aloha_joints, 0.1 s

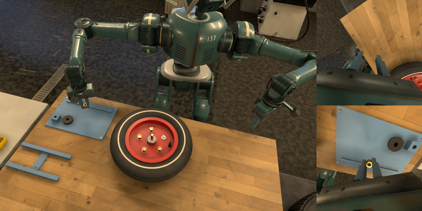R joints 110 97 -114 109 -94 86 -6, 331 -494 81, 1 1 -100, 32 -95 0, 16. L joints 100 61 -88 111 -81 98 90, 418 269 195, 0 -1 -100, 63 -78 1, 39. Torso joints 399. Base. Camera 981 -126 894, -65 -2 -76, -8 100 5
[1.754, 1.059, -1.535, 1.935, -1.406, 1.711, 1.573, 0.35, 1.915, 1.699, -1.992, 1.902, -1.633, 1.503, -0.110, 0.15, 0.399, 0.000, 0.000, 0.000]

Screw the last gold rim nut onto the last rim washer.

[1.754, 1.059, -1.535, 1.935, -1.406, 1.711, 1.573, 0.35, 1.913, 1.616, -1.928, 1.977, -1.585, 1.557, -0.379, 0.00, 0.399, 0.000, 0.000, 0.000]
